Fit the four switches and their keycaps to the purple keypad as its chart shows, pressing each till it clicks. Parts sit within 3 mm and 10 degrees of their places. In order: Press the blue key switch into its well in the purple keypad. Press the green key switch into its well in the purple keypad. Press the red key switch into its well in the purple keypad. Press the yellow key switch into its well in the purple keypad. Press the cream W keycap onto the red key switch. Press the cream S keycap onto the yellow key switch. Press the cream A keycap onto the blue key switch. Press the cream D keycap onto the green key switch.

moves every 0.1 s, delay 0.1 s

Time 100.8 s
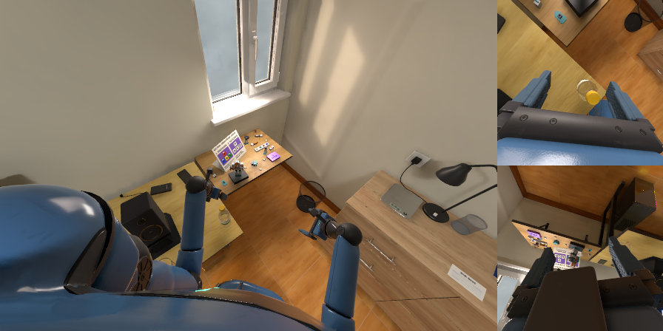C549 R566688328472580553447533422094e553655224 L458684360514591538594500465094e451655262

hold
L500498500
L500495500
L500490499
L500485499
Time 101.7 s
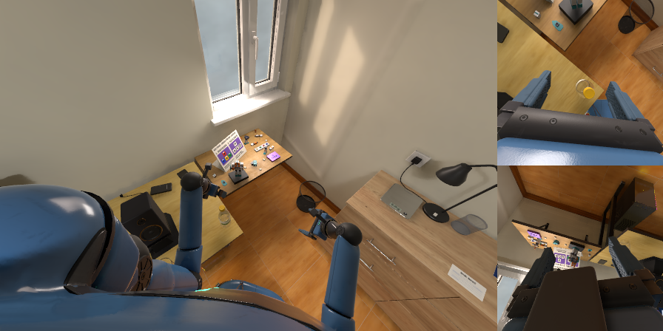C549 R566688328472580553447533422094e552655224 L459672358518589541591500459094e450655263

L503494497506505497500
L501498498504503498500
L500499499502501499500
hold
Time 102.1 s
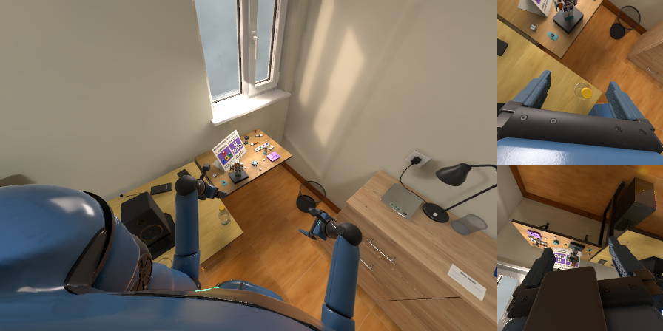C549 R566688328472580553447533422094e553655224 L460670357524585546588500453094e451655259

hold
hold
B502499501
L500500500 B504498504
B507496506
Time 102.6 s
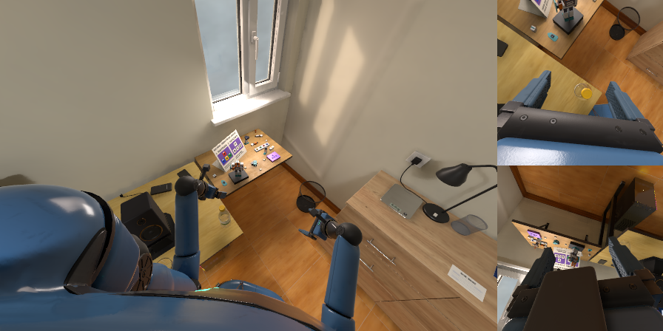C549 R566688328472580553447533422094e553655224 L460670357525585546588500453094e451655259

B509495508
B512494511
B515493514
B518491516
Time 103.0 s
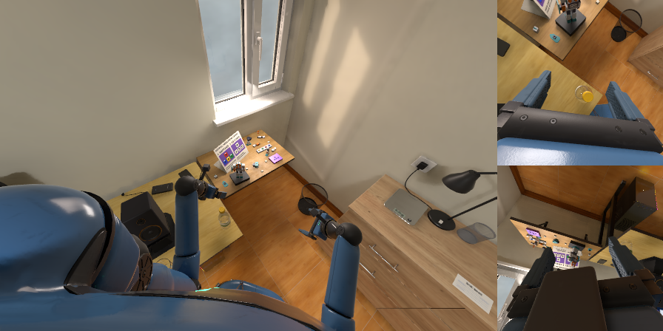C549 R566688328472580553447533422094e552655223 L460670357525585546588500453094e450655258

B519490518
B522489520
L501500500 B524488521
B527486524
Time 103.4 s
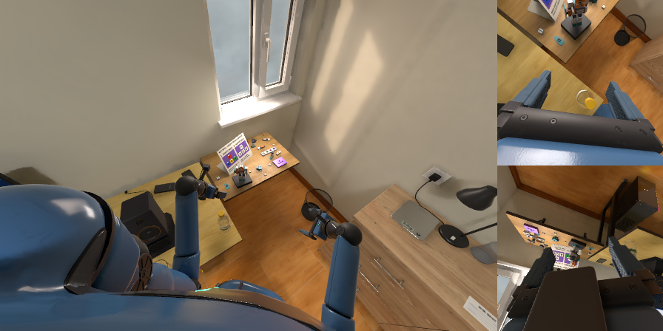C549 R566688328472580553447533422094e552655223 L460670357525585546588500453094e450655258

B528485526
B531485527
B532484529
B534483531
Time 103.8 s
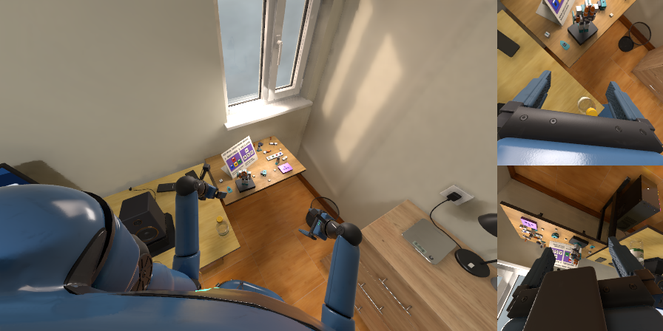C549 R565688328472580553447533422094e551655222 L460670357525585546588500453094e449655258

B535482532
B537482533
B538481534
B540481535
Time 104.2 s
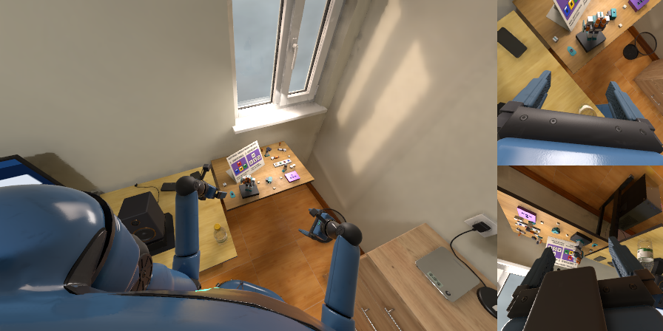C549 R566688328472580553447533422094e551655222 L460670357525585546588500453094e449655258

B541480536
B541480537
B541480538
B542480538
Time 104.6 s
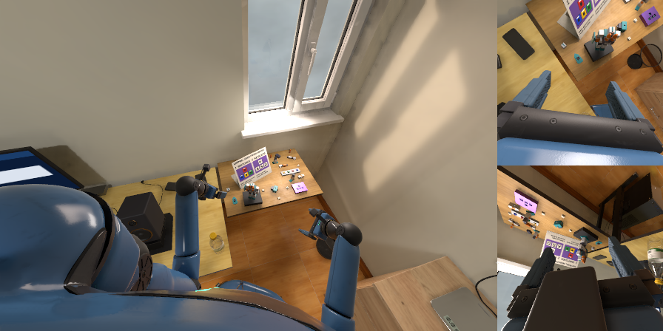C549 R565688328472580553447533422094e551655221 L460670357525585546588500453094e449655257

B542479538
B542479538
B542479538
B542480537
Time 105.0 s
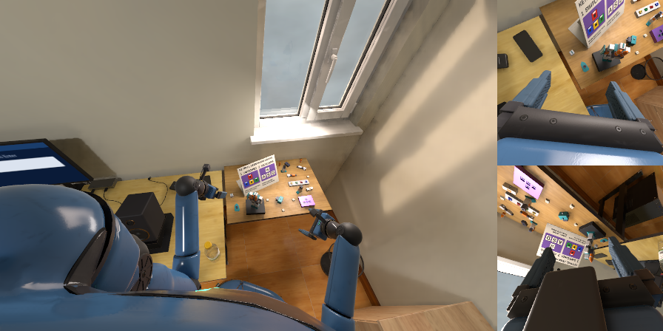C549 R566688328472580553447533422094e551655221 L460670357525585546588500453094e449655257

B541480537
B541480536
B540481535
B539481535
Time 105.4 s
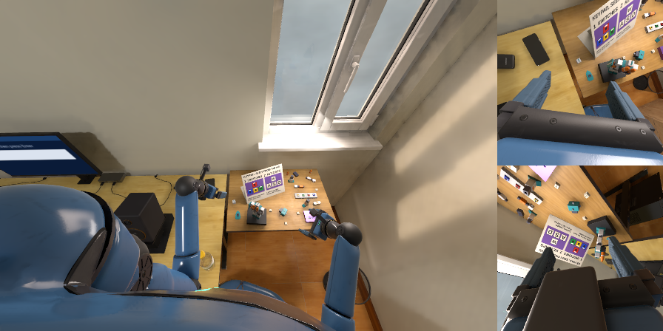C549 R565688328472580553447533422094e551655221 L460670357525585546588500453094e449655257

B537481534
B536482532
B534483531
B533484530
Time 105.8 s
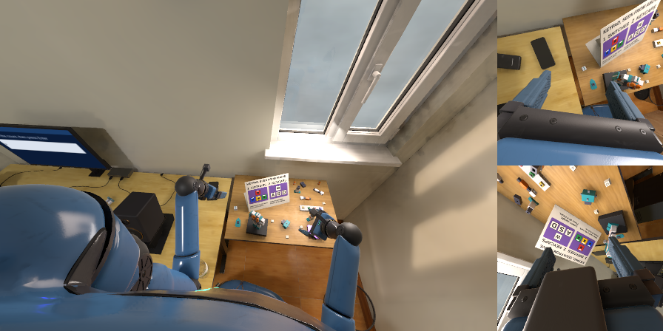C549 R565688328472580553447533422094e551655222 L460670357525585546588500453094e449655257

B531485528
B530485526
B527486525
B525487523
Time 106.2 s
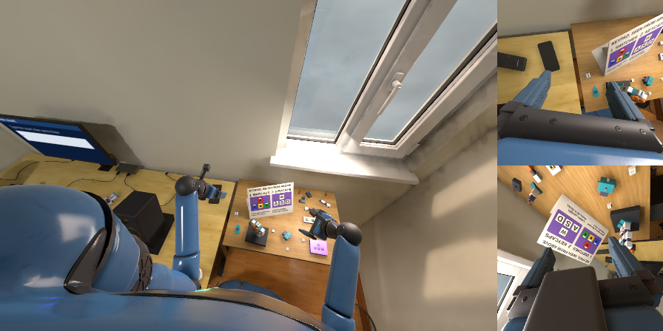C549 R566688328472580553447533422094e551655222 L460670357525585546588500453094e450655257

B523488521
B521490518
B518491516
B515492514
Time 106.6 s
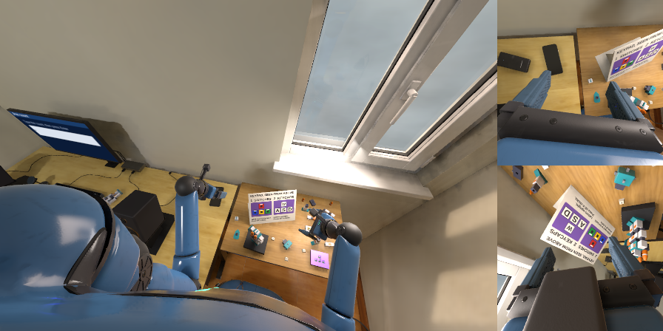C549 R565688328472580553447533422094e551655223 L460670357525585546588500453094e449655258

B513493512
B510495510
B507496507
B505497504
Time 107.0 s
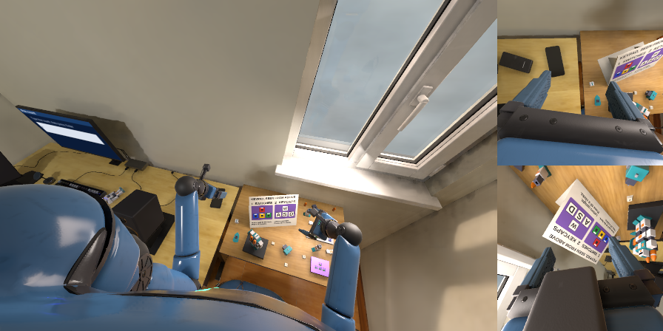C549 R565688328472580553447533422094e552655223 L460670357525585546588500453094e450655258

hold
hold
hold
hold
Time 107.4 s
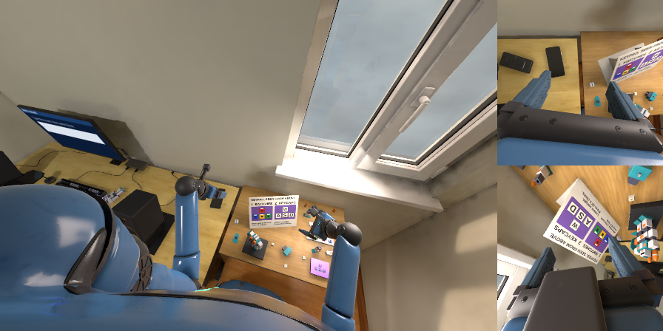C549 R565688328472580553447533422094e552655224 L460670357525585546588500453094e450655258

R500503500e500503500 L500503500e500503500
R500511500e500511500 L500511500e500511500
R500518500e500518500 L500518500e500518500
R500521500e500521500 L500520500e500521500
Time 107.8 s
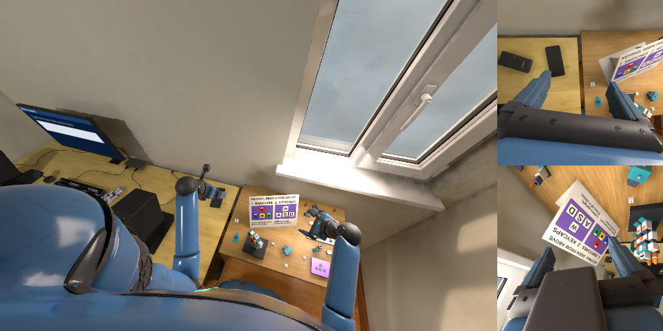C549 R565689328472580553447533422094e553654224 L460670357525585546588500453094e451654258

R500519500e500520501 L500518500e500520501
R500512500e500515501 L500513500e500515501
R500504500
hold
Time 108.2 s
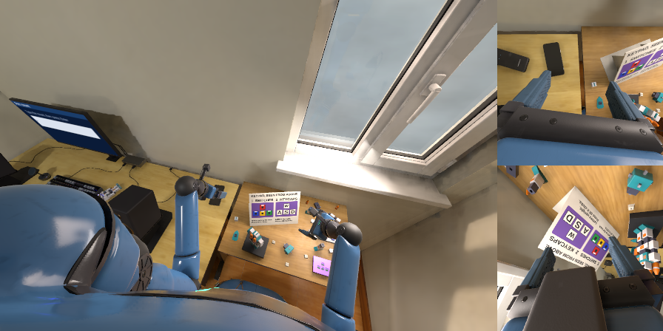C549 R566688328472580553447533422094e553655224 L460670357525585546588500453094e451655258

hold
hold
hold
R502500500500498500460
R505501500499495500460
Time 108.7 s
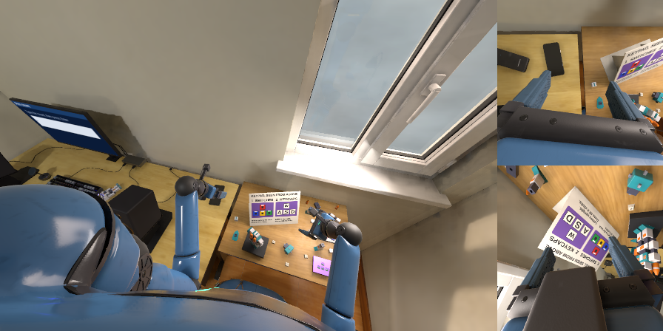C549 R566688328472580553447533422094e553655224 L460670357525585546588500453094e451655259

R508502500498492501460
R511503499498488501500
R517504499496483499500
R522506499495477498460
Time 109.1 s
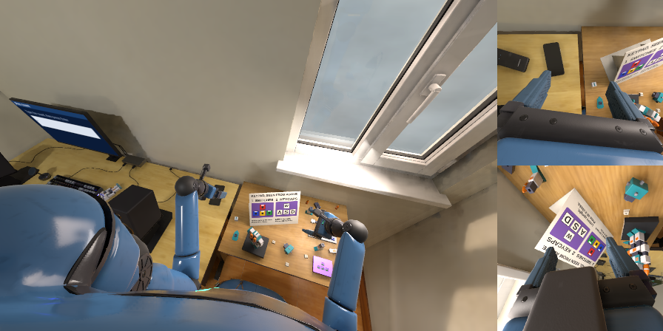C549 R569689328465581547457531415079e555655229 L460670357525585546588500453094e451655259

R527507499493472495460
R531508499492468491468
R532509499494466487500
R531509499496467484500
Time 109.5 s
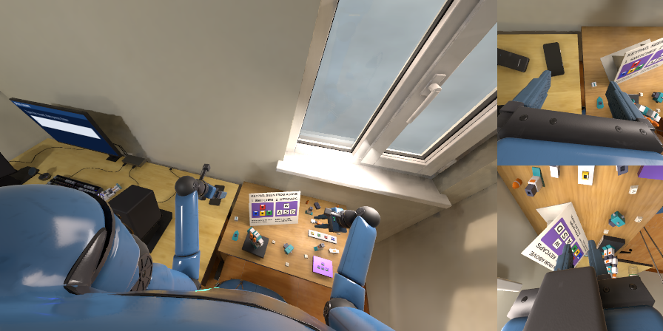C549 R581692327457588522498524403021e565653246 L460670357525585546588500453094e450655258

R529509498498469481500
R528510498501470479500
R527511498505471478500
R526512498509472477500
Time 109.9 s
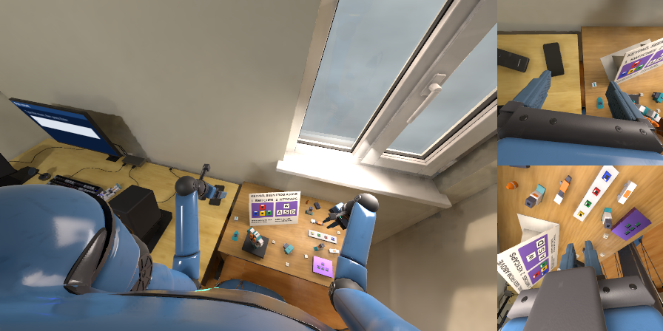C549 R594697327477597503549514414018e569650255 L460670357525585546588500453094e450655258

R526513498514474478500
R524515498517475479500
R523518497521476480500
R521521497523477483500
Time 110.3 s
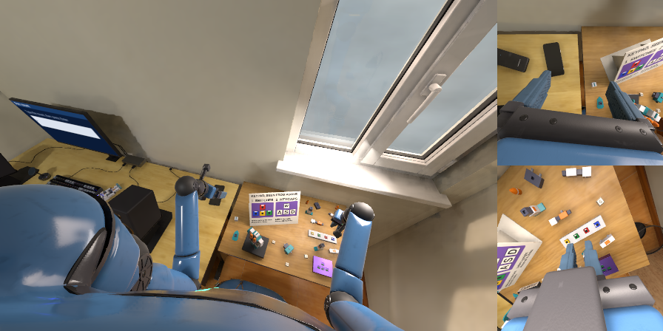C549 R605703326506598518583506444018e564653246 L460670357525585546588500453094e451655258

R517524497521482487500
R513526497518487491500
R507524498512493495500
R503520499505498498500
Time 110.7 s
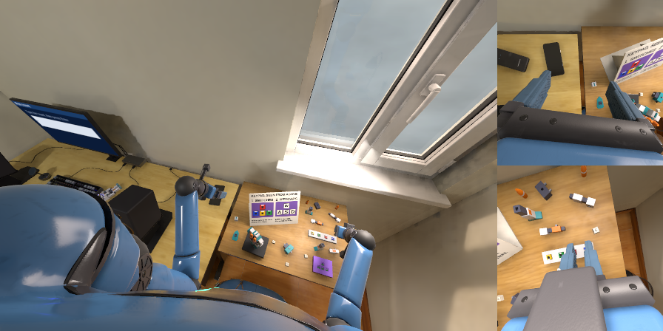C549 R613714325514586549596501471018e557655233 L460670357525585546588500453094e451655259

R500514500502500499500
R500508500
hold
R500500499
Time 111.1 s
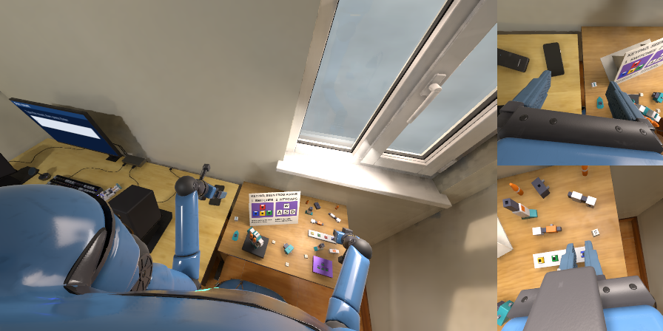C549 R614720325515583554596500473018e557655232 L460670357525585546588500453094e450655258

hold
hold
R500506500
R500512500
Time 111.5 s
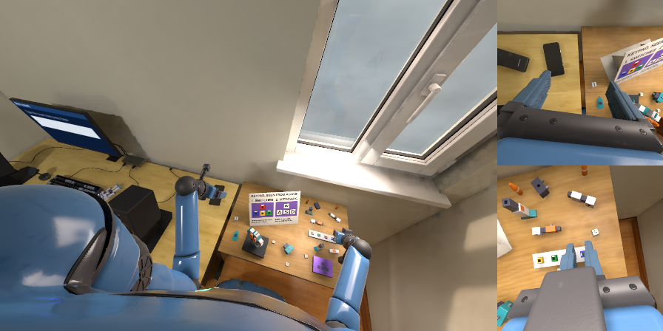C549 R614720325515583554596500473018e557655232 L460670357525585546588500453094e451655259

R500515500500501500500
R500516500
R500515499
R500513499
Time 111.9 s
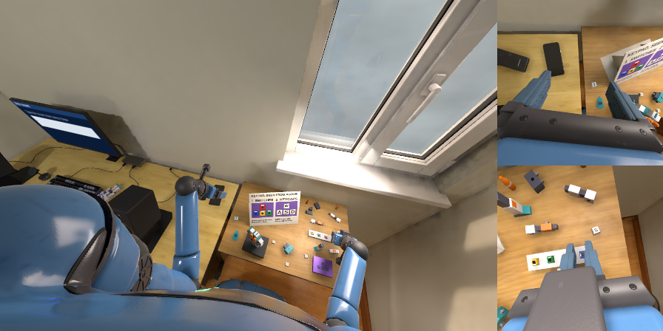C549 R614727325515583554596500472018e558655233 L460670357525585546588500453094e451655258

R500511500
R500508500
hold
hold
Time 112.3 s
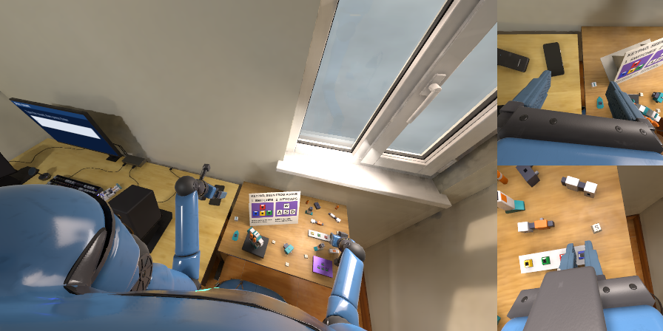C549 R614732325515583554596500472018e559655234 L460670357525585546588500453094e450655258

R500500500500500500482
hold
hold
hold
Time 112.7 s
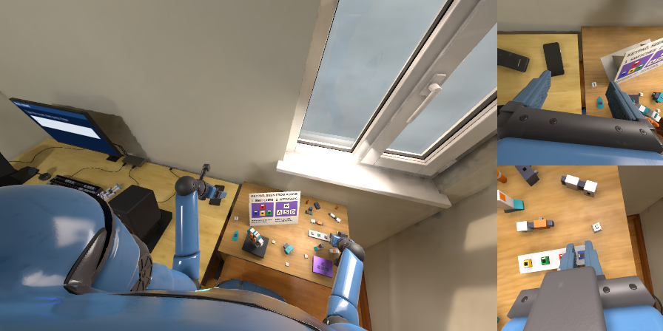C549 R614732325515583554596500472014e559655234 L460670357525585546588500453094e451655259

hold
hold
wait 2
R500496500
R500492500
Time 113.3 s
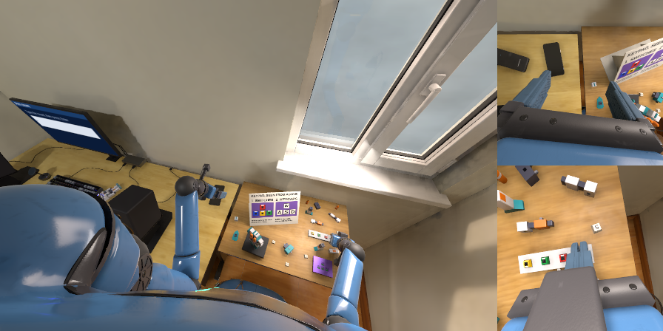C549 R614732325515583554596500472003e559655234 L460670357525585546588500453094e451655258

R499486499500501500500
R498481498500502500500
R496478494500508500500
R492478489500515500500
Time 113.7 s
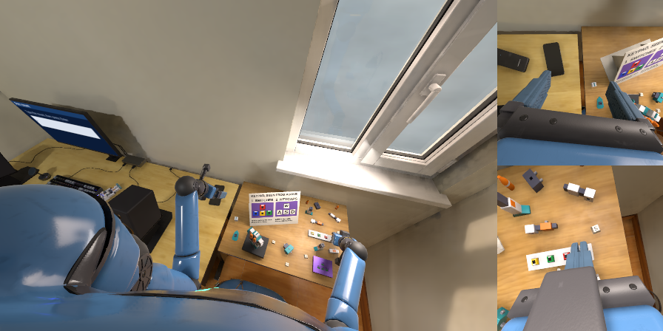C549 R614725324517583553595500469003e557655232 L460670357525585546588500453094e450655258

R488482484500520500500
R486487481500524500500
R486492479500526500500
R486495479500527500500
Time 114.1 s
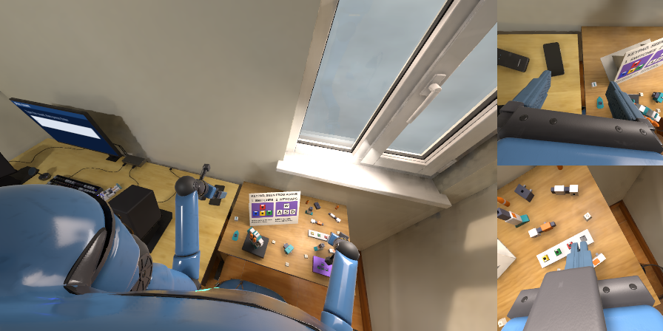C549 R608718316533583544580500440003e551655223 L460670357525585546588500453094e451655259

R485497478501528500500
R484499477501529500500
R482501475500531500500
R480502472500534501500
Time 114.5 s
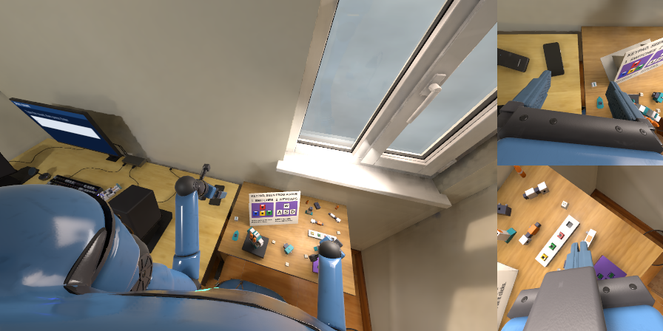C549 R601717306549583527547500412003e550654215 L460670357525585546588500453094e450655259

R479505471500535501500
R479508471500535500500
R481510475500531500500
R484511480500526501500
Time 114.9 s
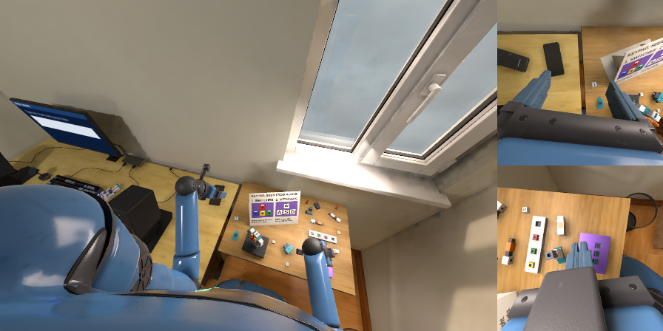C549 R592719294557582499497501400003e553654216 L460670357525585546588500453094e451655259

R488514486499518502500
R492515491499511501500
R496512496
R499508499
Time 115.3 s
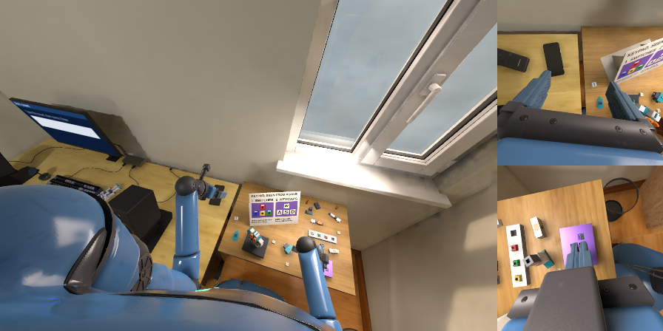C549 R587725288554583485473500404003e554655220 L460670357525585546588500453094e451655258

R500504500
hold
hold
R501502499501501500500
R501504499501502499500
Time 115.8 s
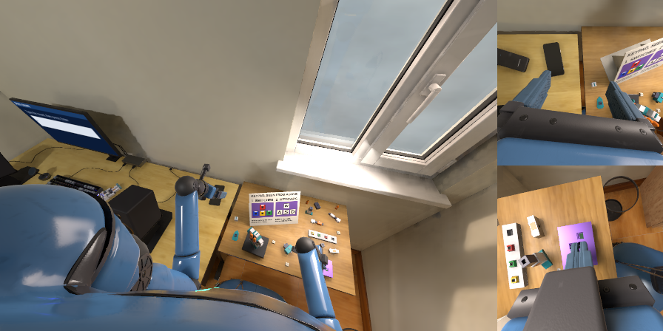C549 R587727288554583485473500404003e554655220 L460670357525585546588500453094e451655259

R500504499
R500504500
R500504500
R500504500
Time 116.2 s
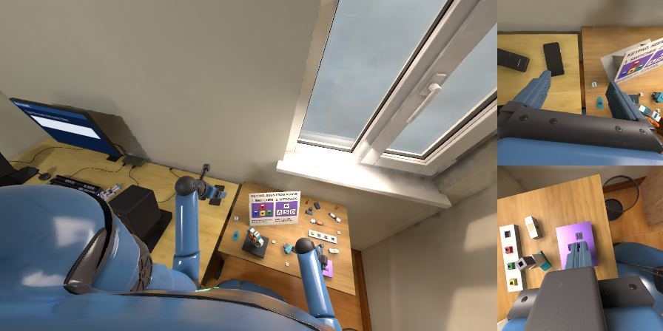C549 R588729288555582485471501404003e554655221 L460670357525585546588500453094e451655258

R500504500
R500504500
R500503500
R500503500
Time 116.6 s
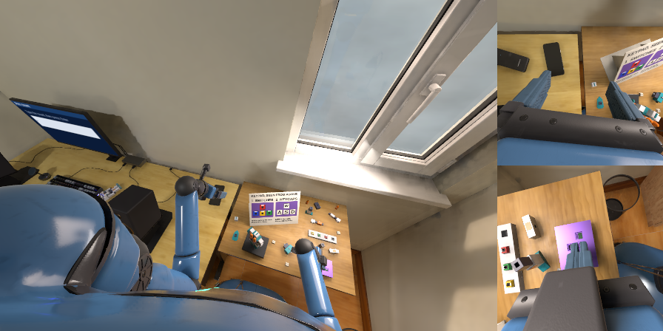C549 R588731288555582485471501404003e554655221 L460670357525585546588500453094e451655259

R500503500
R500504500
hold
hold
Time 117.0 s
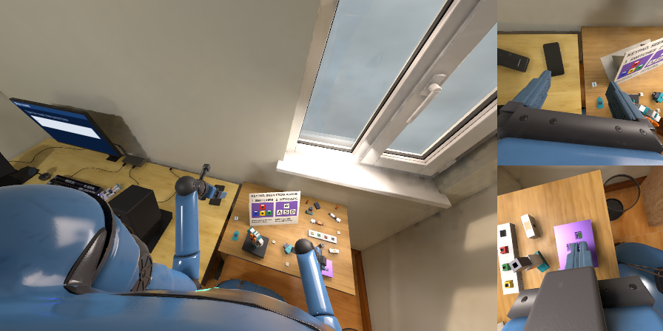C549 R588731288555582485471501404003e554655222 L460670357525585546588500453094e451655259

hold
R500501500500500500514
R500499500500500500506
hold
hold
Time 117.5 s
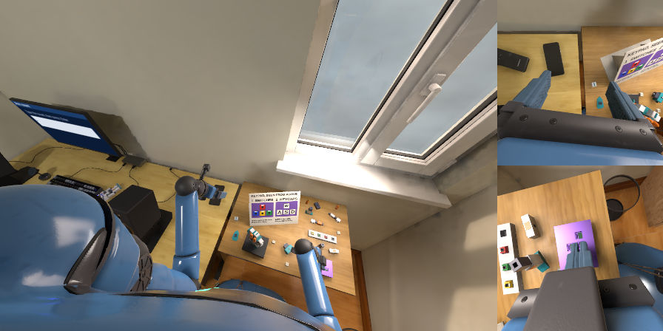C549 R588731288555582485471501404010e554655222 L460670357525585546588500453094e450655258

hold
hold
hold
hold
R500496500
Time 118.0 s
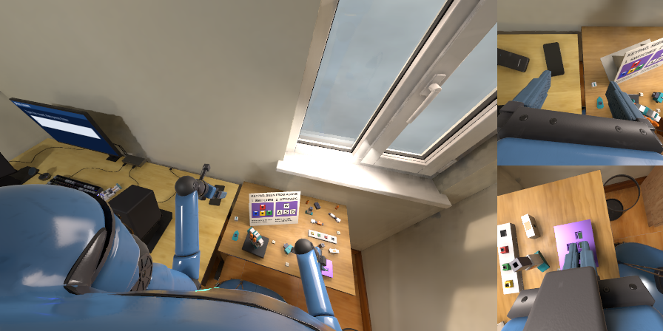C549 R588731288555582485471501404008e554655222 L460670357525585546588500453094e451655259

R500492500
R500488500
R501483501500500500510
R503476507501501501500
